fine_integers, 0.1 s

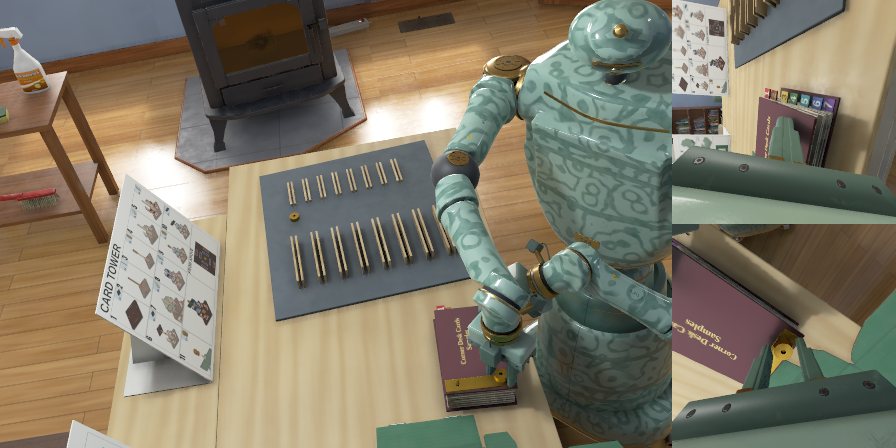R 576 66 83, 1 0 -100, -3 100 0, 33. L 460 -51 73, 44 -67 -60, -33 50 -80, 0. Base. Camera 1254 543 1257, -46 -58 -67, -68 72 -16
57597,6586,8295,-434,31305,-71,3327,45961,-5065,7261,-7441,24921,-12435,0,0,0,0

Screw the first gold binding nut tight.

57646,6598,8164,-8002,30298,-154,3326,46023,-5025,6946,-7469,24999,-12335,22,4,-17,1
